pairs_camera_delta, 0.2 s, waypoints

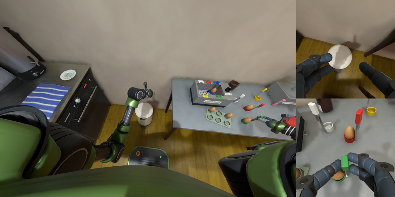R 827 144 723, 20 -24 95, 96 23 -14, 7, tips 0 -13 145, 12 11 146, -12 11 147. L -12 -40 825, -3 -3 100, 100 -5 3, 46, tips 0 32 145, 12 -31 146, -12 -31 146. Base. Camera 808, 0 -53 -85

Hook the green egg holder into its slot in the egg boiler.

R: position x=-3 y=-17 z=-21 rotation rx=-0.1 ry=+0.6 rz=+1.1 grip=-7 thumb thumb_x=+0 thumb_y=+13 thumb_z=-5 index index_x=+0 index_y=-10 index_z=-4 middle middle_x=+0 middle_y=-10 middle_z=-4 | L: position x=+0 y=+0 z=+0 thumb thumb_x=+0 thumb_y=+0 thumb_z=+0 index index_x=+0 index_y=+0 index_z=+0 middle middle_x=+0 middle_y=+0 middle_z=+0 | base forward=+0 left=+0 turn_left=+0.0
